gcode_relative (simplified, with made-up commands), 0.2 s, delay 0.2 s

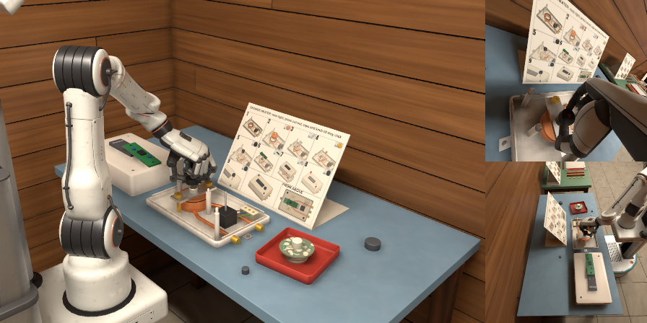R 493 178 81, 0 0 -100, 70 -71 0, 18, tips 24 39 154, 24 93 156, 9 64 89, -14 60 80, -31 60 72. Base. Camera -384 -929 787, 64 65 -41, 72 -70 2

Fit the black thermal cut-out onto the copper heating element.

G91 G1 X-0.9 Y-0.1 Z-0.3 A0.0 B0.0 C0.0 S3.3
